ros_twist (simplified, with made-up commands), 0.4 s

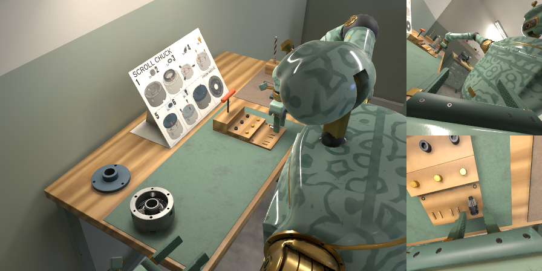R 268 -593 29, -1 1 -100, -16 -99 0, 36. L 301 109 175, -41 -89 21, -75 46 47, 110. Base. Camera 51 568 897, 32 -72 -62, -92 -39 -2

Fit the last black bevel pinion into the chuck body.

right_twist: {linear: {x: 0.000, y: -0.001, z: -0.009}, angular: {x: 0.00, y: 0.00, z: 0.00}}
right_gripper: {position: 0.036}
left_twist: {linear: {x: 0.000, y: 0.000, z: 0.000}, angular: {x: 0.00, y: 0.00, z: 0.00}}
left_gripper: {position: 0.110}
cmd_vel: {linear: {x: 0.000, y: 0.000}, angular: {z: 0.000}}
